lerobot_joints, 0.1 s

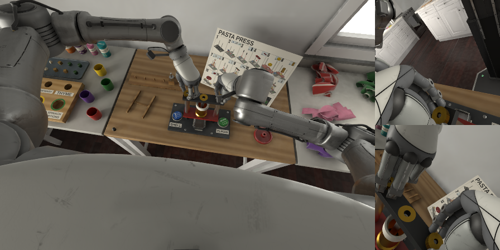R joints 35 40 -63 135 16 -88 64, 495 -72 1048, 0 1 -100, 94 34 0, 24, tips 15 31 134, 27 71 135, 7 71 135, -11 46 60. L joints 66 47 -73 111 108 -65 -63, 497 69 1047, 0 1 -100, 64 77 1, 24, tips 15 -31 134, 26 -71 135, 7 -71 135, -11 -45 61. Torso joints 907. Base. Head 9 66. Camera 117 8 1582, 40 6 -91, 15 -99 0
{"right_j1.pos": 35.2, "right_j2.pos": 39.7, "right_j3.pos": -63.1, "right_j4.pos": 134.6, "right_j5.pos": 16.3, "right_j6.pos": -88.2, "right_j7.pos": 64.4, "right_grip.pos": 23, "right_thumb_x.pos": 15.3, "right_thumb_y.pos": 30.7, "right_thumb_z.pos": 133.7, "right_index_x.pos": 26.6, "right_index_y.pos": 70.6, "right_index_z.pos": 135.3, "right_middle_x.pos": 6.8, "right_middle_y.pos": 71.1, "right_middle_z.pos": 135.2, "right_ring_x.pos": -10.7, "right_ring_y.pos": 46.4, "right_ring_z.pos": 60.1, "left_j1.pos": 66.0, "left_j2.pos": 47.4, "left_j3.pos": -73.3, "left_j4.pos": 110.7, "left_j5.pos": 108.4, "left_j6.pos": -64.5, "left_j7.pos": -63.2, "left_grip.pos": 23, "left_thumb_x.pos": 15.4, "left_thumb_y.pos": -31.3, "left_thumb_z.pos": 133.8, "left_index_x.pos": 26.0, "left_index_y.pos": -71.3, "left_index_z.pos": 135.1, "left_middle_x.pos": 6.6, "left_middle_y.pos": -71.2, "left_middle_z.pos": 135.1, "left_ring_x.pos": -10.6, "left_ring_y.pos": -44.7, "left_ring_z.pos": 61.5, "t1.pos": 907.0, "forward.pos": 0.0, "left.pos": 0.0, "turn_left.pos": 0.0, "pan.pos": 8.6, "tilt.pos": 65.8}

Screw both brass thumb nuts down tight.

{"right_j1.pos": 40.5, "right_j2.pos": 48.9, "right_j3.pos": -64.4, "right_j4.pos": 133.5, "right_j5.pos": 32.7, "right_j6.pos": -67.3, "right_j7.pos": 42.0, "right_grip.pos": 24, "right_thumb_x.pos": 15.4, "right_thumb_y.pos": 32.1, "right_thumb_z.pos": 134.0, "right_index_x.pos": 26.6, "right_index_y.pos": 71.7, "right_index_z.pos": 135.3, "right_middle_x.pos": 6.8, "right_middle_y.pos": 73.6, "right_middle_z.pos": 135.2, "right_ring_x.pos": -10.7, "right_ring_y.pos": 45.6, "right_ring_z.pos": 60.6, "left_j1.pos": 62.9, "left_j2.pos": 53.8, "left_j3.pos": -75.8, "left_j4.pos": 120.8, "left_j5.pos": 90.7, "left_j6.pos": -48.5, "left_j7.pos": -31.0, "left_grip.pos": 24, "left_thumb_x.pos": 15.4, "left_thumb_y.pos": -30.2, "left_thumb_z.pos": 133.9, "left_index_x.pos": 26.1, "left_index_y.pos": -71.8, "left_index_z.pos": 135.1, "left_middle_x.pos": 6.6, "left_middle_y.pos": -72.1, "left_middle_z.pos": 135.2, "left_ring_x.pos": -10.6, "left_ring_y.pos": -45.3, "left_ring_z.pos": 61.3, "t1.pos": 905.1, "forward.pos": 0.0, "left.pos": 0.0, "turn_left.pos": 0.0, "pan.pos": 8.6, "tilt.pos": 65.8}
